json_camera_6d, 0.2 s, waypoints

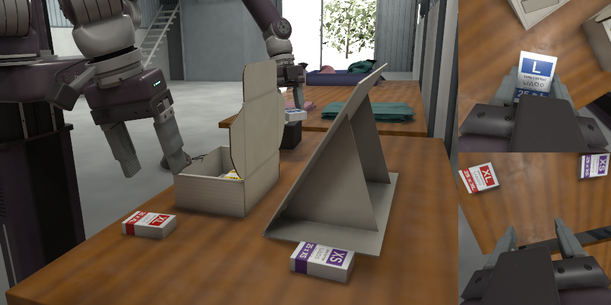R -103 16 552, 26 89 38, 90 -8 -43, 66. L 166 -110 1100, 16 99 -3, -93 14 -34, 53. Base. Camera 330, -4 -96 -27
{"right": {"position": [-0.103, 0.016, 0.552], "rotation": [0.352, -0.450, 0.821, 0.899, -0.080, -0.430], "gripper": 0.066}, "left": {"position": [0.166, -0.110, 1.100], "rotation": [0.334, -0.078, -0.939, -0.929, 0.140, -0.343], "gripper": 0.053}, "base": [0.000, 0.000, 0.000]}

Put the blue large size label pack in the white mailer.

{"right": {"position": [-0.102, 0.016, 0.552], "rotation": [0.353, -0.447, 0.822, 0.900, -0.076, -0.428], "gripper": 0.066}, "left": {"position": [0.167, -0.110, 1.101], "rotation": [0.343, -0.080, -0.936, -0.927, 0.134, -0.351], "gripper": 0.043}, "base": [-0.027, -0.012, 0.000]}
